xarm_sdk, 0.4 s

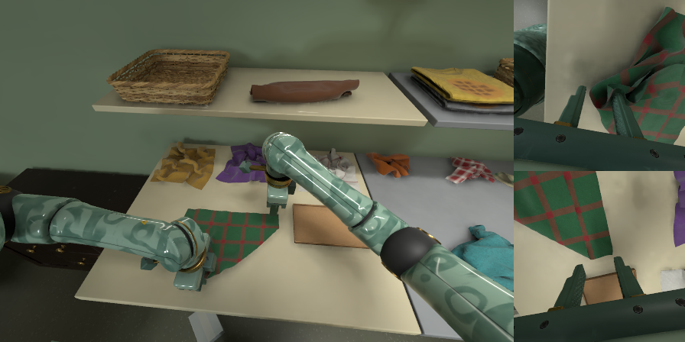R 472 -6 927, 6 3 -100, 100 2 6, 42. L 297 162 857, 10 0 -100, 100 1 10, 39. Base. Head 6 46. Camera 135 8 1410, 69 7 -72, 10 -99 0
right.set_servo_cartesian([472.4, -6.2, 926.8, 176.6, -1.9, 91.5])
right.set_gripper_position(325)
left.set_servo_cartesian([296.8, 162.0, 856.8, 174.5, 0.3, 90.8])
left.set_gripper_position(298)
base.move(0.0, 0.0, 0.0)
head.move(5.8, 45.8)

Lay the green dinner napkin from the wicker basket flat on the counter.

right.set_servo_cartesian([480.3, -10.1, 909.1, 179.1, -0.6, 91.0])
left.set_servo_cartesian([295.9, 162.0, 863.0, 174.5, 0.3, 90.7])
left.set_gripper_position(333)
